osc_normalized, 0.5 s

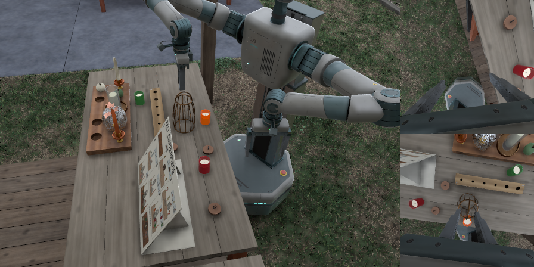R 512 -115 262, 2 -1 -100, -53 -85 0, 40. L 467 342 149, 0 1 -100, 74 -67 -1, 128. Base. Camera 1231 776 1065, -49 -52 -70, -74 68 2

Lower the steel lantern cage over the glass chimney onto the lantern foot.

[-0.023, 0.004, -0.068, 0.009, -0.006, 0.002, 0.38, 0.000, 0.000, 0.000, 0.000, 0.000, 0.000, -0.99, 0.000, 0.000, 0.000]
